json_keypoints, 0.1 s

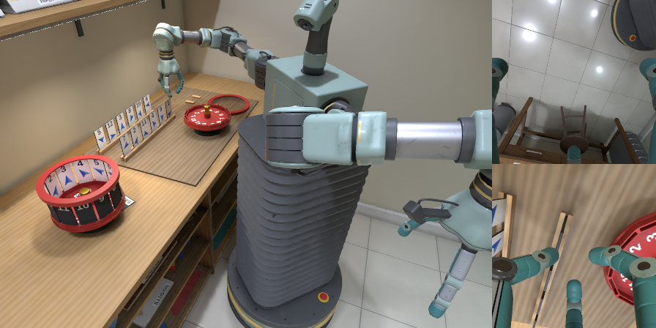R 313 -595 158, 0 0 -100, -55 84 0, 39, tips 0 -27 147, 24 13 146, -24 14 147. L 165 587 339, 0 0 -100, 0 -100 0, 142, tips 0 82 147, 71 -41 147, -71 -41 147. Base. Camera 587 713 759, -36 -71 -61, -90 43 3
{"right": {"points": [312.7, -595.3, 278.5, 328.6, -619.3, 158.4, 296.6, -570.3, 158.6], "thumb": [0.0, -27.2, 147.1], "index": [23.8, 13.3, 146.3], "middle": [-23.6, 13.8, 146.7]}, "left": {"points": [165.1, 586.8, 459.5, 164.5, 505.7, 339.5, 164.8, 667.8, 339.5], "thumb": [0.0, 82.0, 146.6], "index": [71.1, -41.0, 146.5], "middle": [-71.1, -41.0, 146.5]}, "base": [0.0, 0.0, 0.000]}

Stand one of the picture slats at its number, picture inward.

{"right": {"points": [323.2, -606.3, 246.5, 343.9, -627.1, 126.5, 303.0, -585.0, 126.6], "thumb": [0.0, -27.3, 147.1], "index": [23.7, 12.5, 146.2], "middle": [-23.7, 13.8, 146.7]}, "left": {"points": [164.7, 586.8, 459.5, 164.3, 505.7, 339.6, 164.6, 667.8, 339.4]}, "base": [0.2, 0.0, 0.000]}
